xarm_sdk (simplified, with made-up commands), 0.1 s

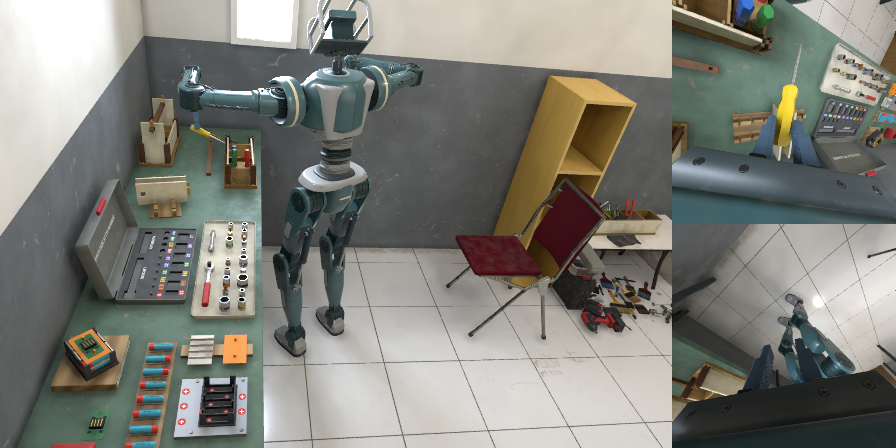R 337 -326 273, -19 18 -96, -82 -57 6, 31. L 371 414 275, -41 12 -90, -81 41 42, 22. Base. Camera -1430 1191 1143, 62 -55 -56, -60 -79 11
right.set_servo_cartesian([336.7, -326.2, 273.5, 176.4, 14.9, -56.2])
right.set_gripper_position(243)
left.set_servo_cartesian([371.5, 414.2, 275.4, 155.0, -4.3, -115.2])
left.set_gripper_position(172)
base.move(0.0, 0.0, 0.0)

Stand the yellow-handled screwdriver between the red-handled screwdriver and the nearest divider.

right.set_servo_cartesian([336.7, -326.5, 273.5, 176.4, 14.9, -56.2])
left.set_servo_cartesian([366.5, 388.7, 281.0, 152.9, 2.9, -109.2])
left.set_gripper_position(0)
